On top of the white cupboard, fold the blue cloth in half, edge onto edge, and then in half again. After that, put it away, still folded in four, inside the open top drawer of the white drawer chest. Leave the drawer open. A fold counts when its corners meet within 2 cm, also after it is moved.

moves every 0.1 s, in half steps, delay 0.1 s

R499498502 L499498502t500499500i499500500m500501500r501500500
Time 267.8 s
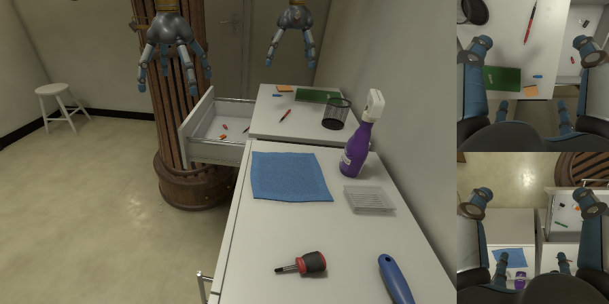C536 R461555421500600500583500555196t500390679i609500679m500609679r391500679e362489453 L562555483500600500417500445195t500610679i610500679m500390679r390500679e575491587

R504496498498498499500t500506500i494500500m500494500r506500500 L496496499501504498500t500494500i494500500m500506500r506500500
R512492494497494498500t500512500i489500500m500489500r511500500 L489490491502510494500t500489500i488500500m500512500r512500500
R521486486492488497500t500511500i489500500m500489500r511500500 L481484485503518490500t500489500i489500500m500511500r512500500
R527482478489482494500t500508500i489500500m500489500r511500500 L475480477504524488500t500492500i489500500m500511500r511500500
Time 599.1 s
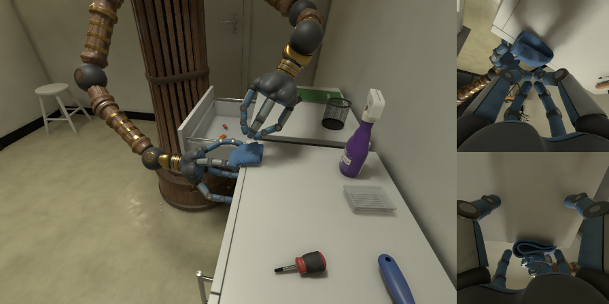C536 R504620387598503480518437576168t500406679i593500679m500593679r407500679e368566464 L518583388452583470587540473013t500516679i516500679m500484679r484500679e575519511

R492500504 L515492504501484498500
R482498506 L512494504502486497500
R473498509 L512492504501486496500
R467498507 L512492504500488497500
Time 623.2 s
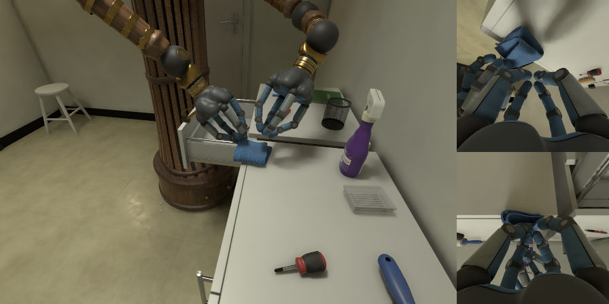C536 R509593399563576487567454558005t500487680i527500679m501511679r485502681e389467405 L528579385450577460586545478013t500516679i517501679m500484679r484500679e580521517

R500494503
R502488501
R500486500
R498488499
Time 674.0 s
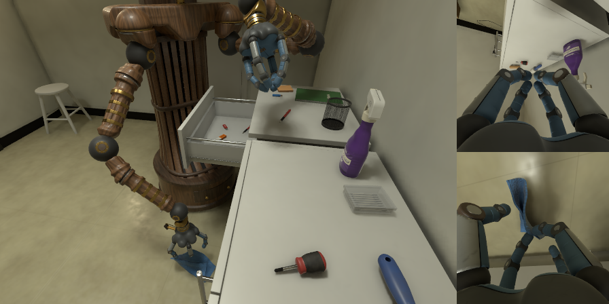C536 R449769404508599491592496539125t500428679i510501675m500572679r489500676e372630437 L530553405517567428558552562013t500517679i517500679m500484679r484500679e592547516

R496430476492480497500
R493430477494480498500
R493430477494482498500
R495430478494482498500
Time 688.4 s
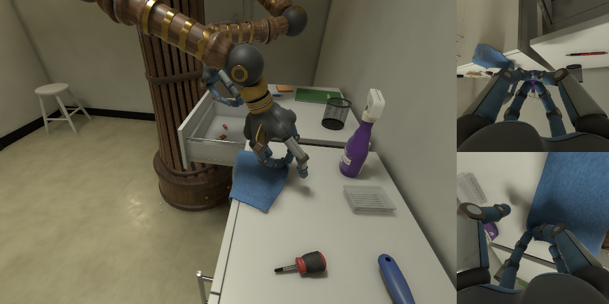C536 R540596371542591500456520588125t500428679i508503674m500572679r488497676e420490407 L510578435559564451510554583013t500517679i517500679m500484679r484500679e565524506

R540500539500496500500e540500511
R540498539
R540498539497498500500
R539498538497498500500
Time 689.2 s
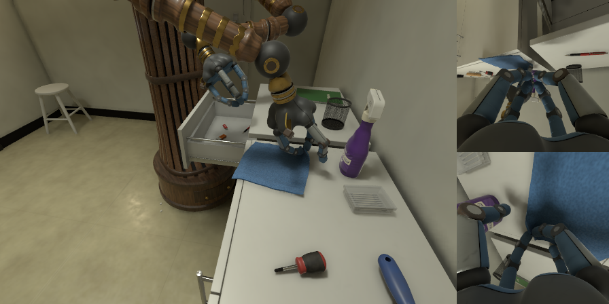C536 R556596385542591501453522585125t500428679i508503674m500572679r488497676e434489410 L510578435559564451510554583013t500517679i517500679m500484679r484500679e565524506

hold
hold
hold
hold
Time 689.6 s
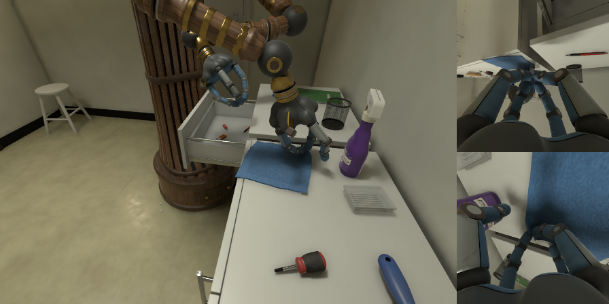C536 R557596387542591501453521585125t500428679i508503674m500572679r488497676e435489411 L510578435559564451510554583013t500517679i517500679m500484679r484500679e565524506

hold
hold
R499496504
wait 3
R500500503t500506500i508497505m500494500r495503503
R500502503t500511500m500489500
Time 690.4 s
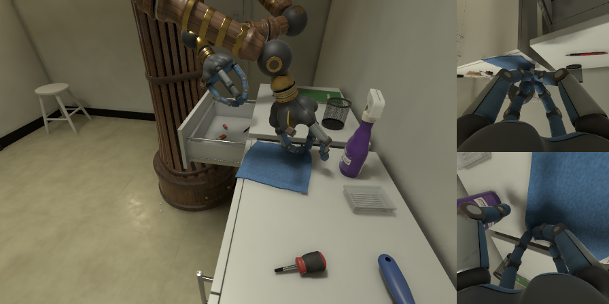C536 R557596387542591501453521585125t500428679i508503675m500572679r488497676e435489411 L510578435559564451510554583013t500517679i517500679m500484679r484500679e565524506

Rt500512500i507497504m500488500
Rt500512500m500488500
R498494503t500512500m500488500
R498488503t500512500m500488500
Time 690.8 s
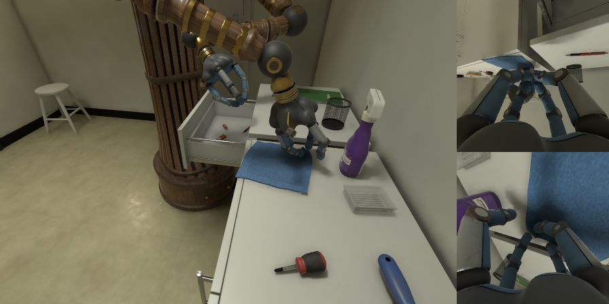C536 R557597387542591501453521585095t500443679i516500679m500558679r484500679e435489411 L510578435559564451510554583013t500517679i517500679m500484679r484500679e565524506

R498472503t500512500m500488500
R495456503t500511500m500488500
R488438503t500507500i524500500r477500500e486460492
R479430501497504498500t500503500
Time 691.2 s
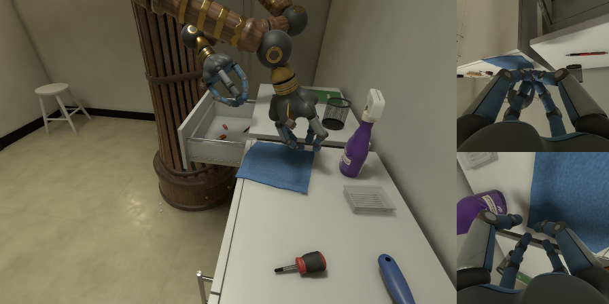C536 R556590387542591501453522585065t500459679i517500679m500543679r483500679e433486410 L510578435559564451510554583013t500517679i517500679m500484679r484500679e565524506

R467448494492512491500r481500500
R458476492488518483500
R455490493486520482500
R458496495488518483500e462474493
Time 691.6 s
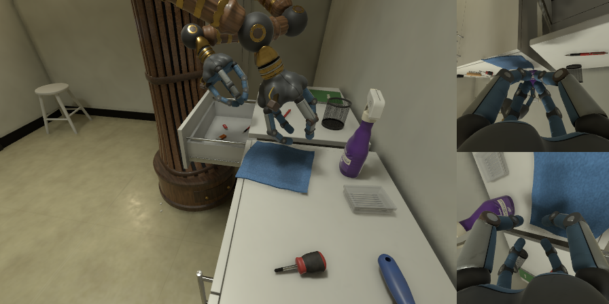C536 R549581385550586489464532588061t500460679i539500679m500540679r461500679e423473406 L510578435559564451510554583013t500517679i517500679m500484679r484500679e565524506

R461502497490518484500
R462502496490518484500e435548492 Le500500500
R461500495490516484500e422584495
R461498492488518483500
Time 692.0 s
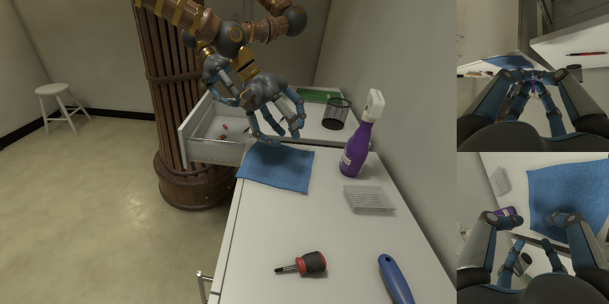C536 R540580383557578475481543588061t500460679i540500679m500540679r460500679e410474405 L510578435559564451510554583013t500517679i517500679m500484679r484500679e565524506

R463498492487518484500
R469500494488516486500
R477498494491512488500
R487498497495508493500
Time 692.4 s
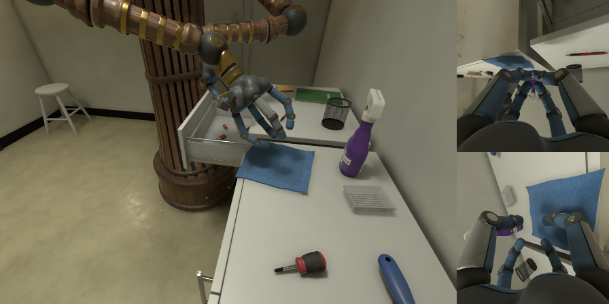C536 R533580381561569461497551586061t500460679i540500679m500540679r460500679e394492406 L510578435559564451510554583013t500517679i517500679m500484679r484500679e565524506

R494500501
R499500502
hold
hold
R496508505
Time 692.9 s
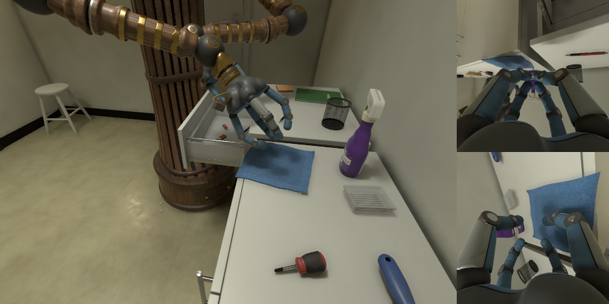C536 R532580380562567459500552585061t500460679i540500679m500540679r460500679e390496408 L510578435559564451510554583013t500517679i517500679m500484679r484500679e565524506

R492524507
R489536507
R488544509
R491544508
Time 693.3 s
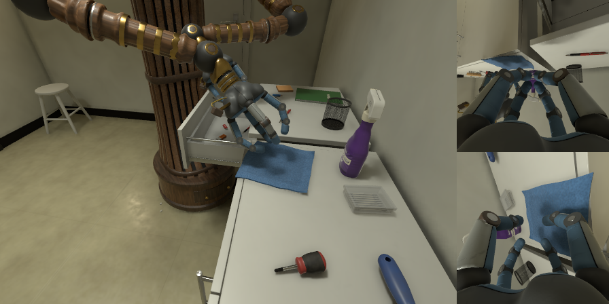C536 R530585381562567459499552585061t500460679i540500679m500540679r460500679e389500409 L510578435559564451510554583013t500517679i517500679m500484679r484500679e565524506

R494540508
R496530505
R499522502
R499510502
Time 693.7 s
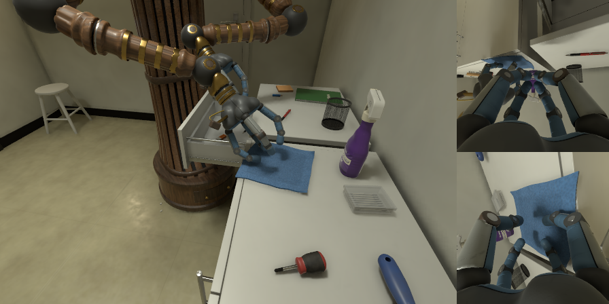C536 R528594382562567459499552585061t500460679i540500679m500540679r460500679e388507411 L510578435559564451510554583013t500517679i517500679m500484679r484500679e565524506

R500502503
hold
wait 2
R500500503
R500504503
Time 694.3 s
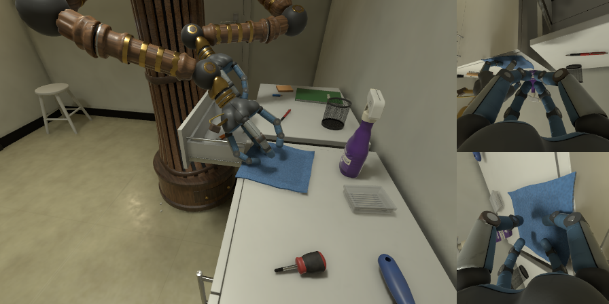C536 R528596381562567459500552585061t500460679i540500679m500540679r460500679e388508411 L510578435559564451510554583013t500517679i517500679m500484679r484500679e565524506

R500506503
R500506503
R494506498500496500500
R486506489500492500500
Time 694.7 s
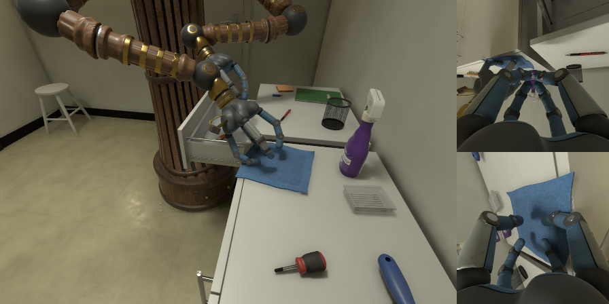C536 R528597382562567459499552585059t500460679i538498678m499539678r460500679e389509411 L510577435559564451510554583013t500517679i517500679m500484679r484500679e565524506

R476504481498488499500i503502501m502502501
R473504479498486499500i505502501m504502501
R472504478500486500500
R472504478500486500500i506502502m505503501
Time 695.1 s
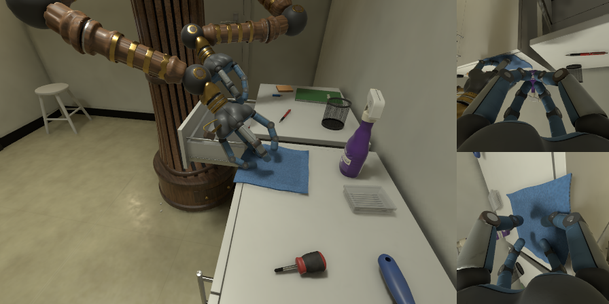C536 R524597378566567465492553585059t500460679i536499678m497538678r460500679e385504410 L510578435559564451510554583013t500517679i517500679m500484679r484500679e566524506

R472504478499486502500i507502502
R472504478499484502500i508502502m505504501
R473504479500486500500m506505502
R476506481500488500500i508503503
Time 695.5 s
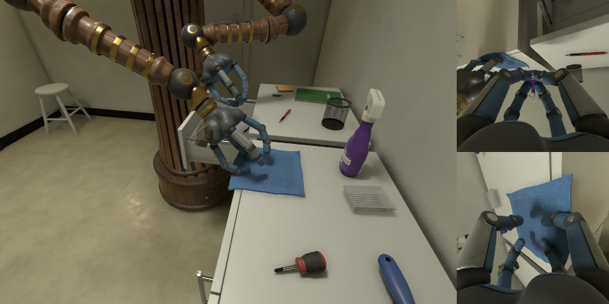C536 R518597373569567472482553583059t500460679i538499678m498538678r460500679e383495408 L510578435559564451510554583013t500517679i517500679m500484679r484500679e565524506

R485506490i508503503m506506501
R491506495499498502500i509503503
R496506499i509503503
Rm505507502
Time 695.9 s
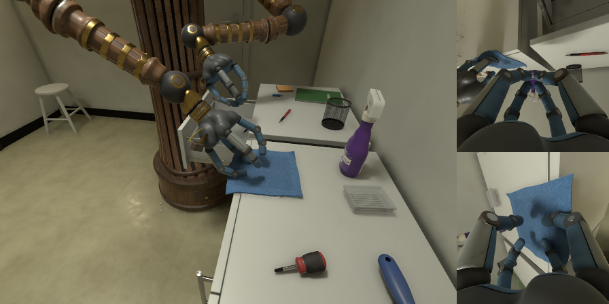C536 R516597371570567476479553582059t500460679i538499678m500538678r460500679e383490407 L510578435559564451510554583013t500517679i517500679m500484679r484500679e565524506

Ri510503503m505507502
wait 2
Ri511503504m505507503
R497506500m505508503
R495504496
R492506497500504500500i511504503
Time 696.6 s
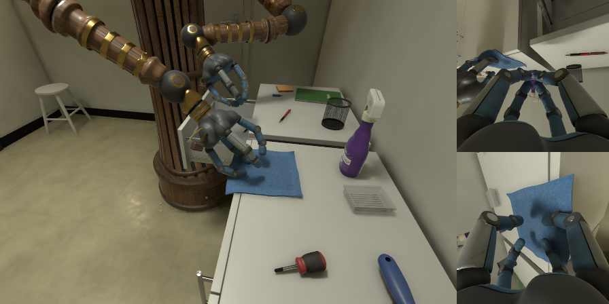C536 R516597371570567475478553582060t500460679i539500679m500539679r460500679e383489407 L510578435559564451510554583013t500517679i517500679m500484679r484500679e565524506

R491506498500510500500
R492508501500512500500i509503502
hold
hold
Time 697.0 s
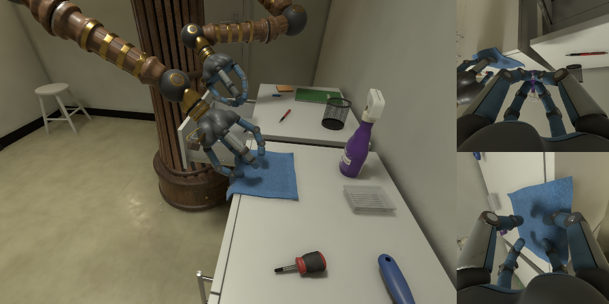C536 R514597371569567472483552583061t500460679i541500680m500540679r460500679e380492408 L510578435559564451510554583013t500517679i517500679m500484679r484500679e566524506

Ri508503501
hold
Ri507503501
hold
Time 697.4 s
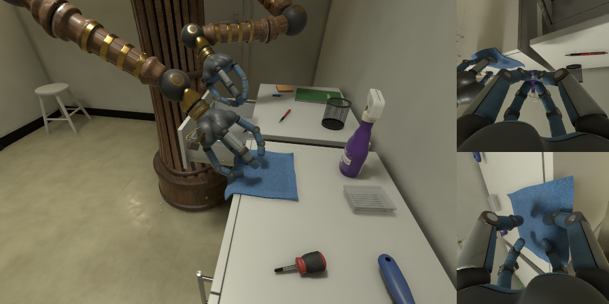C536 R514597371569567471484552584061t500460679i542500679m500540679r460500679e380493408 L510578435559564451510554583013t500517679i517500679m500484679r484500679e566524506

hold
Ri506503502
R499502502t500496500i510503502m505511502r496500500 L498502499t500504500i504500500m500496500r496500500
R498486503i511503502m505513502r495500500 L493510487498498499500t500509500i509500500m500490500r491500500
R490474500498498499500i511503501m504513501 L485522473498496496500t500514500i514500500m500485500r486500500
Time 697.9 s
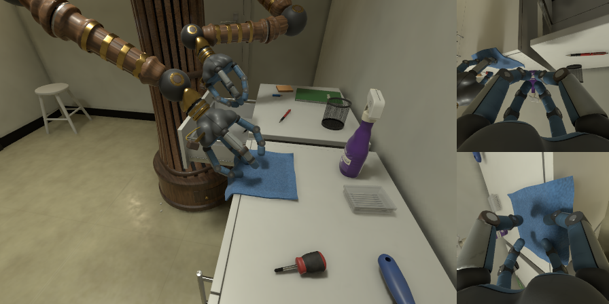C536 R514596370569567471484552584065t500458679i544501679m502542679r458500679e380492408 L510578434559564451510554583018t500519679i518500679m500482679r482500679e565524506

R471468488497498495500 L477534459495496493500t500516500i517500500m500483500r483500500
R447470476495498491500t500499500i498498499m498501500 L470542448493496492500t500517500i518500500m500482500r481500500
R431482471494498488500i493497499m496494499 L466546443492494491500t500513500i515500500m500485500r485500500e431514461
R423498465496498486500m496492499 L465548437492494491500e424512461
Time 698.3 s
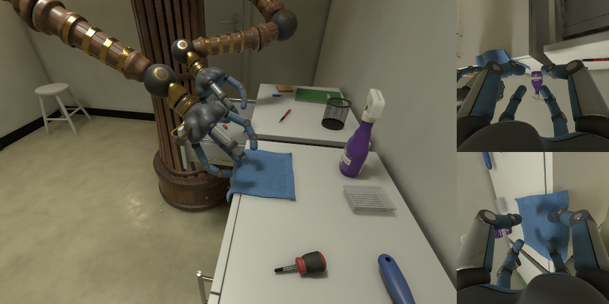C536 R506590367572563470485556582077t500456679i551502680m503552680r455500679e372490410 L504586424564559452510556582058t500539679i538500678m500462679r462500678e555527500

R422508464494500485500 L467550436493494492500e419514467
R429518467494500485500 L470550438492496491500t500501500e415514472
R449544480494500482500 L473550441490498490500e415514476
R472564491493500479500 L482548442490498490500e416512480
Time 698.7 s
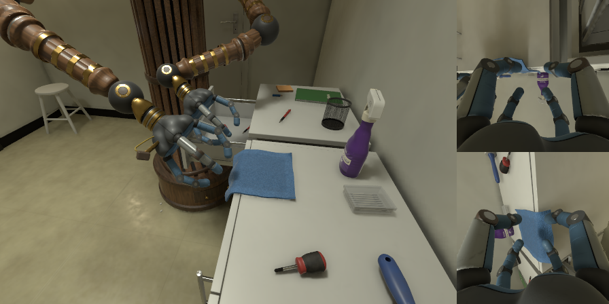C536 R490593359579553468491560579071t500455679i546500679m500545679r455500679e355499418 L497598409571551452510560579069t500544679i544500678m500455679r456500679e536530493

R488566499494500482500 L492542448490500490500
R495556503493502487500 L499534459490502490500
R499540504495502491500 L502526471493502492500
R501528506498500493500 L501518483495502493500
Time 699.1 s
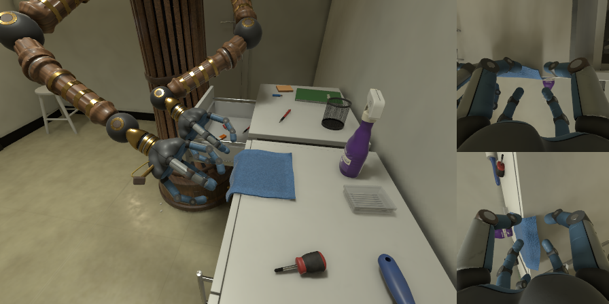C536 R487607358584542466499565576070t500455679i546500679m500545679r455500679e351522429 L496606398576541450514564575070t500544679i544500678m500455679r456500679e520533490

R500512503 L499508492
R499502502
L502496501
hold
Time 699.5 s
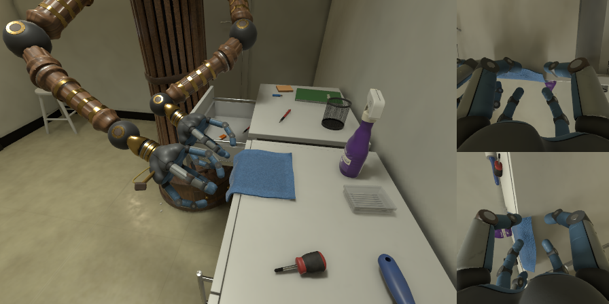C536 R487609358585540466500565576070t500455679i546500679m500545679r455500679e352528432 L496608396577539449516565574070t500544679i544500678m500455679r456500679e515534490

L500498503
hold
hold
R502496501 L499500502
hold
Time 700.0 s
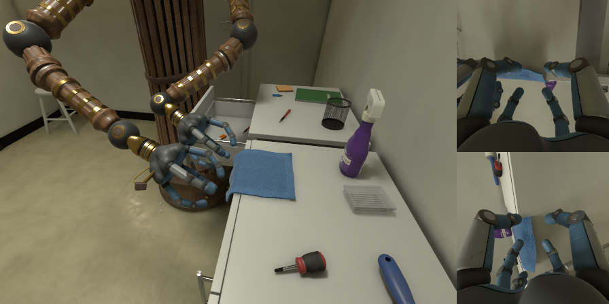C536 R487609358585540466500565576070t500455679i546500679m500545679r455500679e352528432 L496608396577539449516565574070t500544679i544500678m500455679r456500679e516534490

L500498503
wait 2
R504500495502502494500 L502498494502502494500
R505502484507504485500 L502502481506504487500
R506504477509506482500 L503504474509506482500
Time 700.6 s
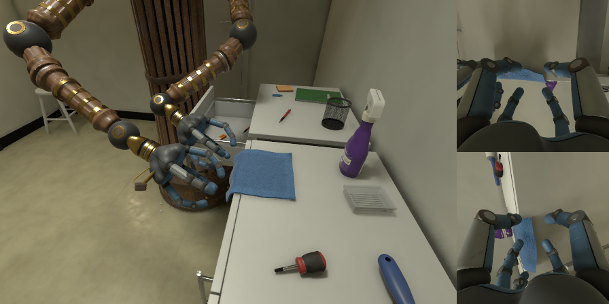C536 R488609357586538466502564576070t500455679i546500679m500545679r455500679e353529433 L496608395577538449518564575070t500544679i544500678m500455679r456500679e514534489

R507504475510506480500 L504504472510508480500
R513504477509506482500 L507502472509508482500
R516504480508506483500 L510500475509506482500
R522500485504504488500 L518500484507504488500
